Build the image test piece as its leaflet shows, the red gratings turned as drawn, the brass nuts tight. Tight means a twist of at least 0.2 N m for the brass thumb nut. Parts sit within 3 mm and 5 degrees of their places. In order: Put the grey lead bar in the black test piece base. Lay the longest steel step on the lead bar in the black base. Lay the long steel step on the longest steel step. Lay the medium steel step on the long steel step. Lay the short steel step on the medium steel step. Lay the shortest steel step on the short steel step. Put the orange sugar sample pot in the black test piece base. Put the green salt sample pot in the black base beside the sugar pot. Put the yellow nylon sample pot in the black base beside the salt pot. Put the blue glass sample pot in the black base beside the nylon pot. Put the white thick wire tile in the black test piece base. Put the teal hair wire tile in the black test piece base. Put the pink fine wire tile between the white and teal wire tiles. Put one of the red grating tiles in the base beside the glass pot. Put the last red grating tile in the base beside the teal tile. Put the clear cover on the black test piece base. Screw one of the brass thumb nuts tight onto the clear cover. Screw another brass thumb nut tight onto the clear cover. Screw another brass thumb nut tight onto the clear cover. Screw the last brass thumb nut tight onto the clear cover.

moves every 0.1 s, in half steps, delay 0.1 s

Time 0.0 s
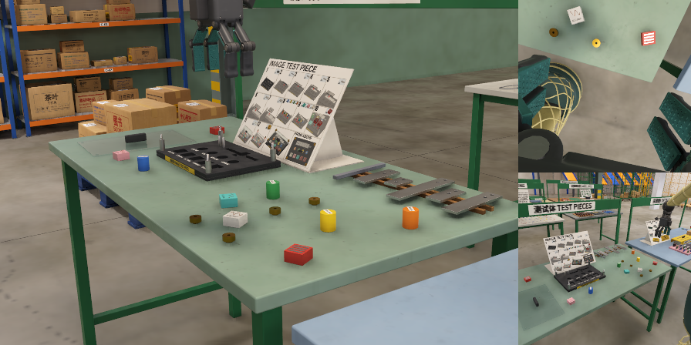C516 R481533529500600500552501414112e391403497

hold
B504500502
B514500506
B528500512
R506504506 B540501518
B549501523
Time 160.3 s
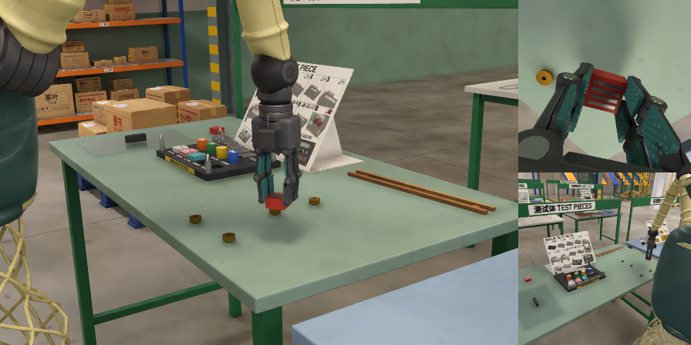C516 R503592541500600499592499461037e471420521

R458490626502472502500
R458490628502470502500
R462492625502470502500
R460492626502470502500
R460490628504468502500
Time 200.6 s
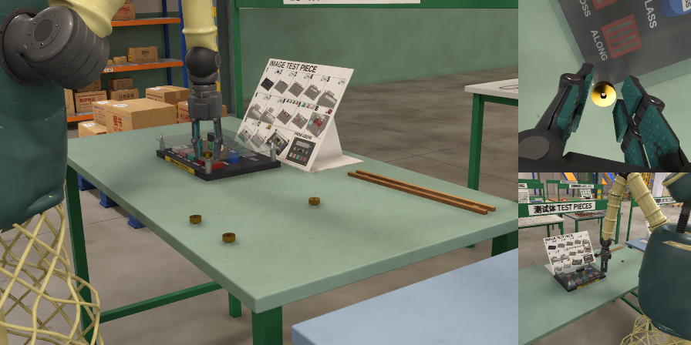C516 R462596646500600500600500500033e453421623

R498500500500384500500
R500500500500384500500
R500500500500384500500
R500498500500384500500e555510462
R500500500500384500500e567516455
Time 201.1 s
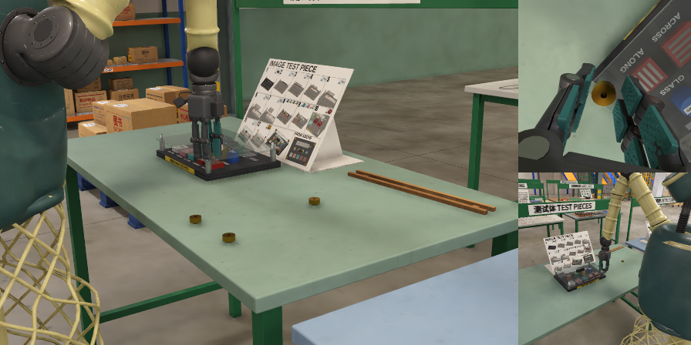C516 R462596646500600500544500590033e463422617

R500500500500384500500
R500500498500384500500
R500498500500394500467
R498500500500434500500
R498502500500476500500
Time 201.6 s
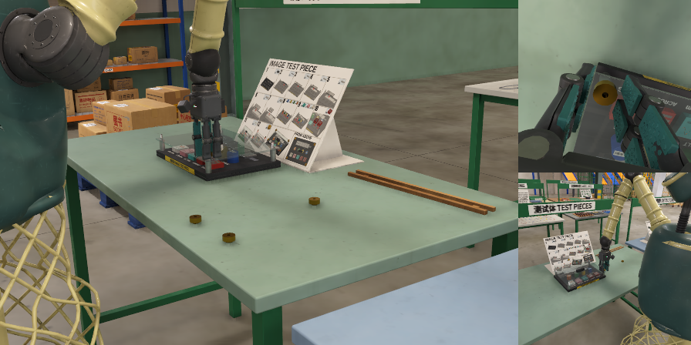C516 R462596646500600500440500580033e483429603

hold
R500502500500510500500
R500502500500552500500
R500502500500596500500
R498502500500616500500
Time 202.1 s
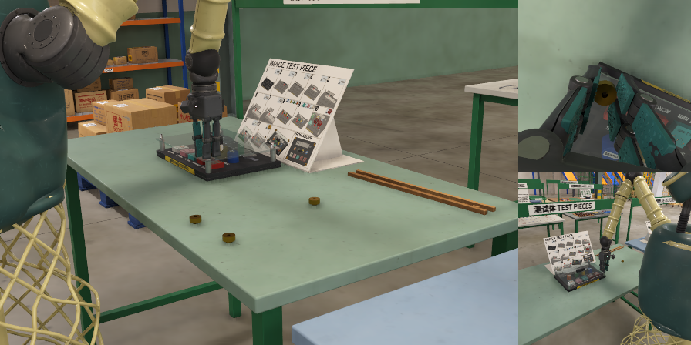C516 R462596646500600500444500583021e482428604

R498502500500620498500
R500502500500620498500
R500502500500620498500
R500502500500620498500
R500502500500620498500
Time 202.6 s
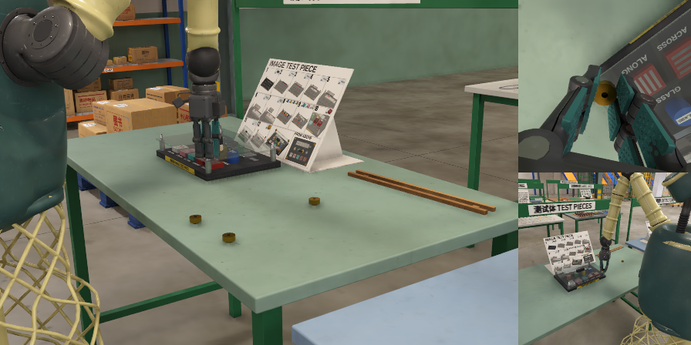C516 R462596646500600500549500587021e463422617

R500502502500620498500
R500502502500620500500
R500502502500620500500
R500502502500620498500
R500502502500620498500
